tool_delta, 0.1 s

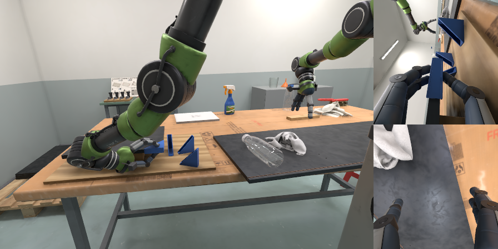R 569 235 865, 0 100 0, 10 0 100, 126, tips 0 -75 146, 12 74 147, -12 74 147. L -131 292 611, 80 -3 60, 3 100 2, 16, tips 0 17 145, 12 -16 147, -12 -16 146. Base. Camera 367, -1 31 95, 100 3 0

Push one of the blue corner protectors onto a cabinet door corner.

R500500500 L497499498500500500485t500484494i500514495m500513494 B500500500
